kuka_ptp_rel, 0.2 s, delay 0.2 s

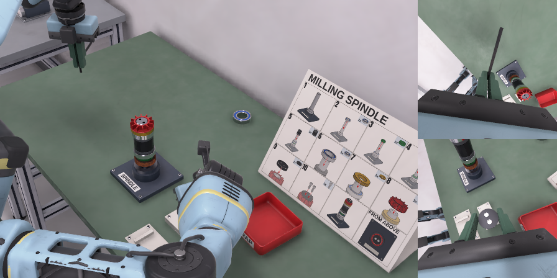R joints 135 61 -119 108 -58 41 -47, 514 -212 125, 17 62 -76, 97 -26 0, 43. L joints 147 43 -103 102 111 -92 98, 496 216 272, 1 0 -100, 66 -75 1, 4. Torso joints 384. Base. Camera -7 -895 1006, 49 59 -64, 77 -64 1

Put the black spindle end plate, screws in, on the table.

R: PTP_REL {A1 -5.16, A2 0.54, A3 -0.46, A4 -3.25, A5 2.12, A6 -1.94, A7 -7.06}
R: GRIP(32.7)
L: PTP_REL {A1 -0.54, A2 0.01, A3 -0.26, A4 0.02, A5 -0.26, A6 0.39, A7 -0.10}
L: GRIP(0.0)
SET_torso({t1 3.2})
